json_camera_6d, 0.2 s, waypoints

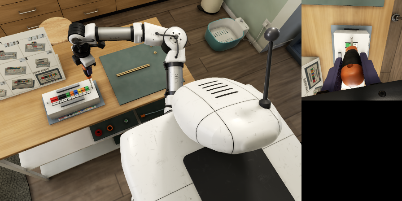R -292 -144 1023, -9 46 88, 63 71 -31, 31. Base. Camera 1118, 8 -44 -89
{"arm": {"position": [-0.292, -0.144, 1.023], "rotation": [0.772, -0.529, 0.352, 0.630, 0.713, -0.308], "gripper": 0.031}, "base": [0.000, 0.000, 0.000]}

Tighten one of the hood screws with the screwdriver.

{"arm": {"position": [-0.293, -0.147, 1.019], "rotation": [0.509, -0.743, 0.435, 0.857, 0.484, -0.175], "gripper": 0.021}, "base": [0.000, 0.000, 0.000]}
